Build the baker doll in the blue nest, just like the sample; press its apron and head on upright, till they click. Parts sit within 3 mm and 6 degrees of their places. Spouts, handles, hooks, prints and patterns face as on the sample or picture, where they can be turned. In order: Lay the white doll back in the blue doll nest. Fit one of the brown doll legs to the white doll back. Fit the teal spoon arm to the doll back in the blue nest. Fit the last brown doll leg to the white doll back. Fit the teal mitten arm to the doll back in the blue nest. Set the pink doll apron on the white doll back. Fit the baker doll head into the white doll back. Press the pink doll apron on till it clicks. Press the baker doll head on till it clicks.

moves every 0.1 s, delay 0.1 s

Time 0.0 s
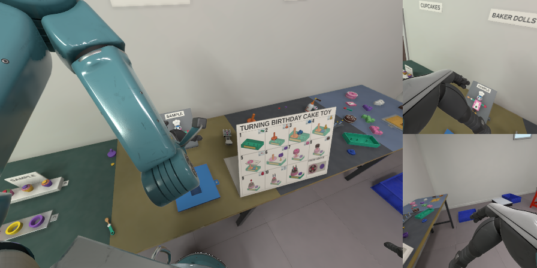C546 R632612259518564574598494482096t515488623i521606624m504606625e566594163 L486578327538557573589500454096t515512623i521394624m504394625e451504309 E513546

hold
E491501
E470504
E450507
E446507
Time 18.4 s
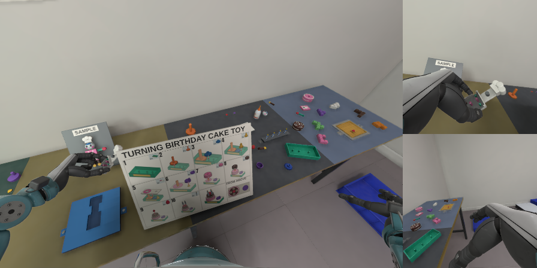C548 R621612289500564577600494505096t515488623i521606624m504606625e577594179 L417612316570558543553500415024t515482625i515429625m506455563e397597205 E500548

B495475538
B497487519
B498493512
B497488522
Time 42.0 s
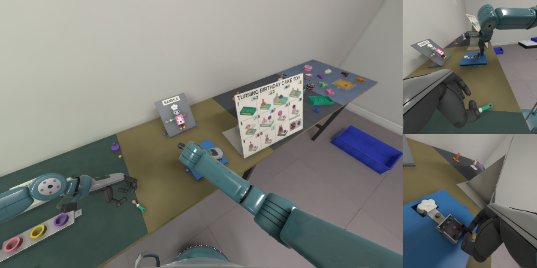C548 R513647336499600505582498557000t518535606i519556607m506544569e548602272 L437636295542586472448497415007t518469607i518438608m506456574e370567232 E500548

hold
hold
hold
R500502501
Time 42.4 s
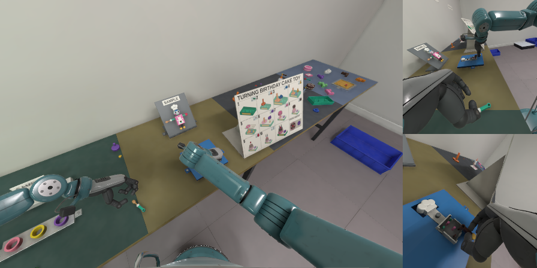C548 R513647336499600505582498557000t518535606i519556607m506544569e548602272 L438637295542587473445500416007t518469607i518438608m506456574e370568232 E500548

R500504502500499501500e504499503
R500505502e506498505
R500506501e505498504
R500505500e503498503
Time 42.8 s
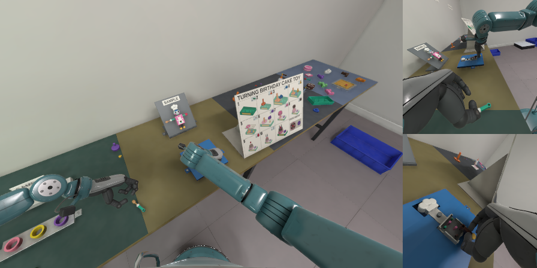C548 R513649337498600505582499557000t518535606i519556607m506544569e550602273 L438637295542587473445500416007t518469607i518438608m506456574e370567232 E500548

R500504500e503498503
R500503500e503498504
R500503500e503498504
hold
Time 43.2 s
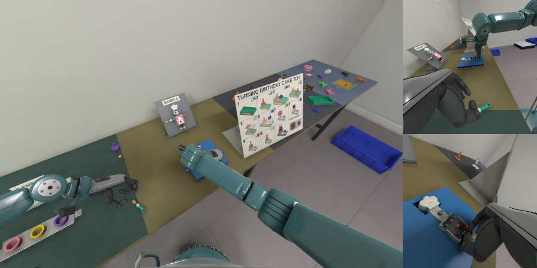C548 R513650337498600505582499557000t518535606i519556607m506544569e551601274 L438637295542587473445500416007t518469607i518438608m506456574e370567232 E500548

hold
hold
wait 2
Ri500499500
Rt500499500i500499500
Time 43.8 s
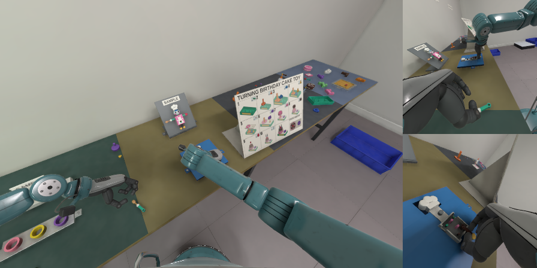C548 R513651337498600505582499557000t518535606i519556607m506544569e551601275 L438637295542587473445500416007t518469607i518438608m506456574e370567232 E500548

Ri500501500
Rt500498500i500502500
Rt500497501i500503500
Rt500497500i499503500
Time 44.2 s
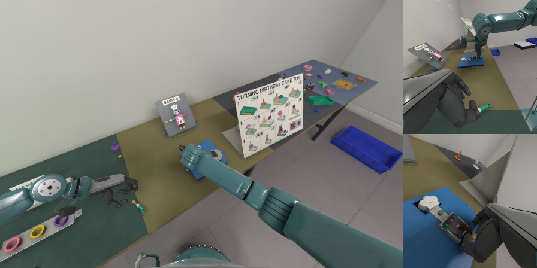C548 R513651337498600505582499557001t518534606i519557608m506544569e551601275 L438637295542587473445500416007t518469607i518438608m506456574e370567232 E500548

Ri499503499m500500501
hold
Rt500501500i500502500m500500502
Rm500500502
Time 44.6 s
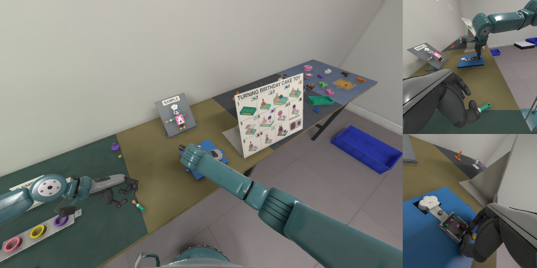C548 R513651337498600505582499557005t518532606i518561607m506544571e551601275 L438637295542587473445500416007t518469607i518438608m506456574e370567232 E500548

Rm500500502
Rm500500502
Rm500500502
R500494500501500500500 L501505500
R501485500501500501500e508497505 L501514500
R503476499504498503500e516499504 L500520500
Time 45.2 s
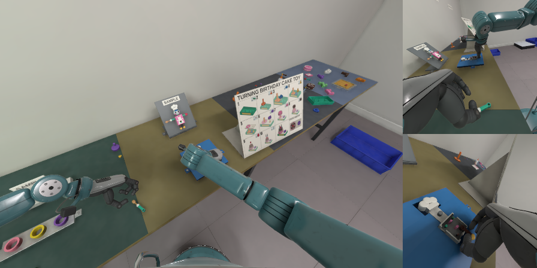C548 R513649337498600506582499557005t518532606i518561607m506543573e551601275 L438638295542587473445500416007t518469607i518438608m506456574e371568232 E500548

R506470499508496506500m500500501e526503499 L500521500
R513468497511494508500 L500515500
R520468497512494510500 L500507500
R527471497512494511500
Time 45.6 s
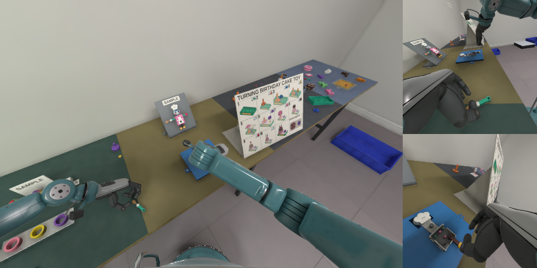C548 R517636336487598518578499562005t518532606i518561607m506543574e562601275 L438645295542586473445500416007t518469607i518438608m506456574e373574231 E500548

R533475497512493511500
R536480496512493511500e558498477
R538483496513493512500e559493473
R539485497512494513500e559488468
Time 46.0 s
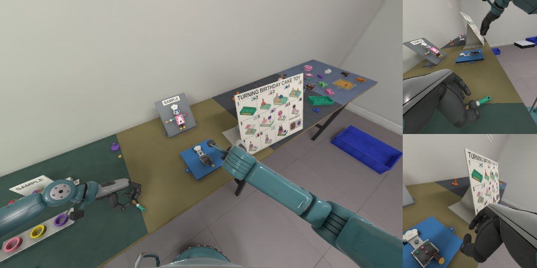C548 R530626336469589533572499570005t518532606i518561607m506543574e584602267 L438645295542587473445500416007t518469607i518438608m506456574e373575231 E500548

R540486497511494513500e557482465
R540486497511493512500e555475463
R539487496511493513500e552468463
R537487497511494513500e546464466
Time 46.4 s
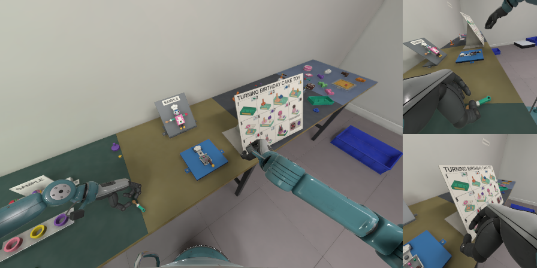C548 R546619335450576542565500576005t518532606i518561608m506543574e608595253 L438645295542587473445500416007t518469607i518438608m506456574e373575231 E500548

R534486498510494512500
R527487498508495510500
R520489498505496508500
R512493499503497505500
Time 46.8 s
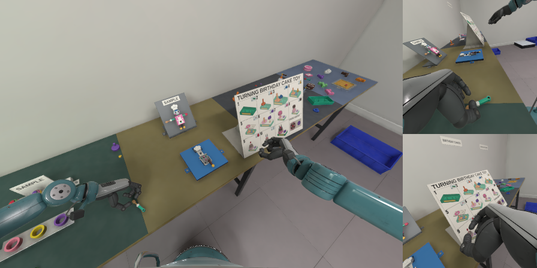C548 R558613334436561547559500581005t518532606i518561608m506543574e624581240 L438645295542587473445500416007t518469607i518438608m506456574e373575231 E500548

R506497500 L500500500
R501499501501500501500
hold
hold
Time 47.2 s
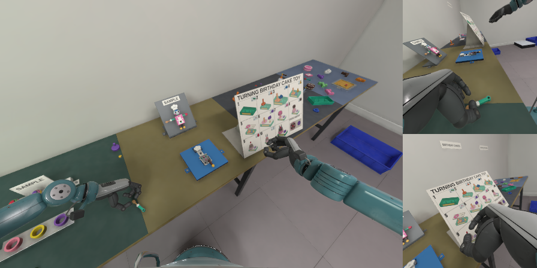C548 R560612334433557547557500582005t518532606i518561608m506543574e627576237 L438645295542587473445500416007t518469607i518438608m506456574e374575231 E500548

L506504496
L511509493
L513513492
L511514493
